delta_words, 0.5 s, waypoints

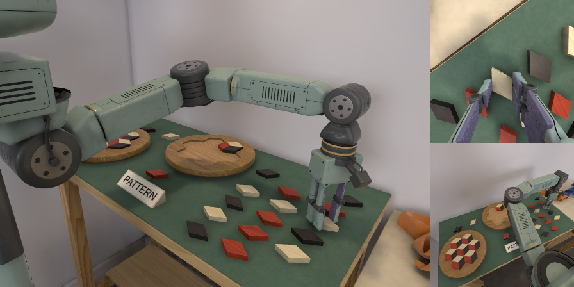R 246 384 539, 0 100 0, -96 0 -28, 34. Base. Camera 1270, 1 38 92, 100 -3 0

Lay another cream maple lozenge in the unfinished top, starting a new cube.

R left 2 up 20 away 2 close 8 B500501500
